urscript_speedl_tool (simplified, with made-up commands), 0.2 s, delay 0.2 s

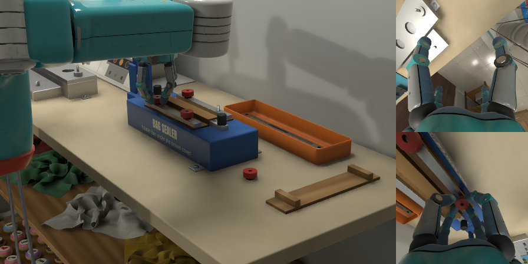R -92 406 1285, -1 100 0, -70 -1 71, 20, tips 0 -16 123, 17 0 123, 0 17 124, -17 0 123. L -423 305 1494, 0 100 0, 63 0 -78, 126, tips 0 73 123, 73 0 123, 0 -73 123, -73 0 123. Camera 495, -1 35 94, 100 2 0

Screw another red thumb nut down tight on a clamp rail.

right: speedl(in_tool([0.000, -0.001, 0.002, -0.04, 0.01, -1.98]), a=5)
right: rq_move(200)
right: set_thumb([0.000, -0.018, -0.003])
right: set_index([0.015, 0.000, -0.002])
right: set_middle([0.000, 0.016, -0.002])
right: set_ring([-0.014, 0.000, -0.002])
left: speedl(in_tool([0.000, 0.000, 0.000, 0.00, 0.00, 0.00]), a=5)
left: rq_move(0)
left: set_thumb([0.000, 0.000, 0.000])
left: set_index([0.000, 0.000, 0.000])
left: set_middle([0.000, 0.000, 0.000])
left: set_ring([0.000, 0.000, 0.000])
